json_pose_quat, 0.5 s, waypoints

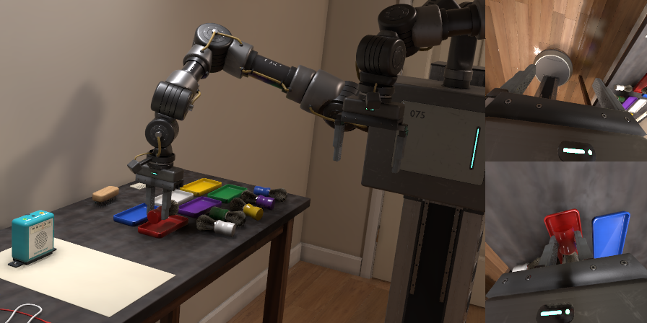R 385 -607 51, 0 0 -100, 1 -100 0, 32. L 449 -86 301, 0 0 -100, 0 -100 0, 110. Camera 1731 254 622, -87 -42 -26, -45 89 9
{"right": {"position": [0.385, -0.607, 0.051], "rotation": [0.000, 1.000, 0.003, -0.002], "gripper": 0.032}, "left": {"position": [0.449, -0.086, 0.301], "rotation": [0.000, -1.000, 0.000, 0.000], "gripper": 0.110}}

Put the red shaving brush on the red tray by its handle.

{"right": {"position": [0.385, -0.607, 0.033], "gripper": 0.000}}
